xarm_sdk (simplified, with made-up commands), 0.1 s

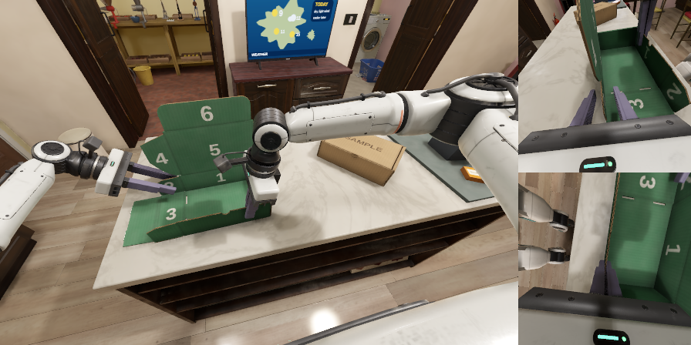R 422 -62 908, 2 18 -98, 100 0 2, 3. L 576 149 912, 0 -81 -59, -100 -1 1, 42. Base. Head -14 46. Camera 148 -20 1346, 68 -17 -72, -25 -97 0
right.set_servo_cartesian([421.7, -61.7, 907.8, 179.0, -10.4, 90.4])
right.set_gripper_position(18)
left.set_servo_cartesian([575.7, 149.1, 911.8, 178.7, -54.1, -88.6])
left.set_gripper_position(277)
base.move(0.0, 0.0, 0.0)
head.move(-14.2, 45.8)

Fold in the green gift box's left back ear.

right.set_servo_cartesian([421.8, -61.8, 907.8, 178.9, -10.4, 90.4])
right.set_gripper_position(0)
left.set_servo_cartesian([570.9, 173.1, 914.1, 177.4, -46.0, -88.1])
base.move(0.0, -0.2, 0.0)
head.move(-14.0, 45.8)
